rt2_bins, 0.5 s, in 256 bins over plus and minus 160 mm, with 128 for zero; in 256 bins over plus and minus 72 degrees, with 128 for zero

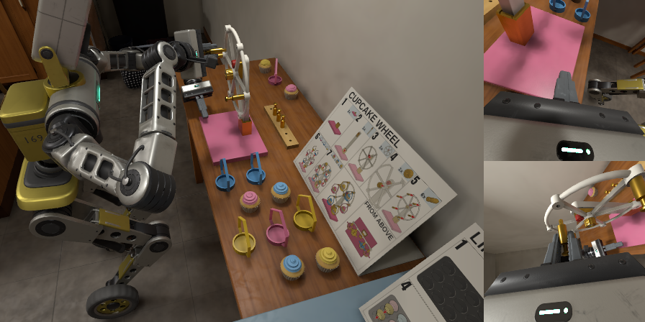R 439 -75 368, 69 65 -31, -2 -42 -91, 14. L 427 81 52, 9 -82 -56, -99 -11 0, 0. Base. Camera 274 -897 768, 21 69 -70, 96 -29 0

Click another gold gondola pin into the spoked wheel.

0 136 131 129 127 127 129 255 128 128 128 128 128 128 254 128 128 128
